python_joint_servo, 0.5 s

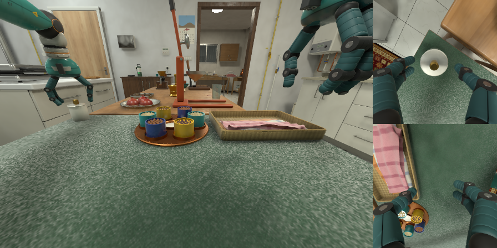R joints 108 81 -67 123 104 -92 -113, 424 -217 168, 0 0 -100, -100 -1 0, 71, tips 0 -45 145, 12 44 146, -12 44 147. L joints 112 61 -100 42 -72 72 -57, 687 438 85, 14 8 -99, 49 -87 0, 78, tips 0 48 145, 12 -46 147, -12 -49 146. Torso joints 398. Base. Head 0 22. Camera 190 0 181, 93 0 -38, 0 -100 0
right.servo_j([1.891, 1.409, -1.168, 2.138, 1.811, -1.610, -1.965])
right.gripper.move(0.071)
right.move_thumb(0.000, -0.045, 0.145)
right.move_index(0.012, 0.044, 0.146)
right.move_middle(-0.012, 0.044, 0.147)
left.servo_j([1.951, 1.069, -1.743, 0.733, -1.254, 1.265, -0.997])
left.gripper.move(0.078)
left.move_thumb(0.000, 0.048, 0.145)
left.move_index(0.012, -0.046, 0.147)
left.move_middle(-0.012, -0.049, 0.146)
torso.move(0.398)
base.move(0.000, 0.000, 0.000)
head.move(-0.002, 0.385)

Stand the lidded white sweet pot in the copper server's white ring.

right.gripper.move(0.072)
left.servo_j([1.953, 1.070, -1.742, 0.730, -1.254, 1.268, -1.000])
left.gripper.move(0.079)
left.move_thumb(0.000, 0.049, 0.145)
left.move_index(0.012, -0.047, 0.146)
left.move_middle(-0.012, -0.047, 0.146)
head.move(0.000, 0.383)
